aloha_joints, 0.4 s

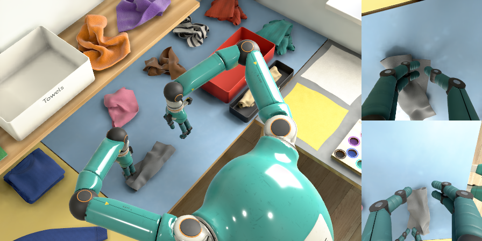R joints 121 65 -85 113 -80 81 74, 464 -131 93, -3 0 -100, -100 0 3, 40, tips 0 -29 146, 12 28 147, -12 28 147. L joints 116 54 -89 97 -85 77 54, 523 108 27, -2 1 -100, 97 -24 -2, 8, tips 0 14 145, 12 -12 146, -12 -12 146. Torso joints 356. Base. Camera -251 590 1614, 40 -41 -82, -75 -65 -4
[2.023, 0.949, -1.554, 1.699, -1.486, 1.337, 0.938, 0.06, 0.000, 0.014, 0.145, 0.012, -0.012, 0.146, -0.012, -0.012, 0.146, 2.107, 1.131, -1.489, 1.976, -1.395, 1.420, 1.287, 0.31, 0.000, -0.029, 0.146, 0.012, 0.028, 0.147, -0.012, 0.028, 0.147, 0.356, 0.000, 0.000, 0.000]

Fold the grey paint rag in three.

[2.012, 0.945, -1.558, 1.697, -1.499, 1.326, 0.941, 0.08, 0.000, 0.014, 0.146, 0.012, -0.013, 0.147, -0.012, -0.013, 0.147, 2.102, 1.151, -1.487, 1.981, -1.396, 1.422, 1.273, 0.32, 0.000, -0.029, 0.146, 0.012, 0.028, 0.147, -0.012, 0.028, 0.147, 0.356, 0.000, 0.000, 0.000]
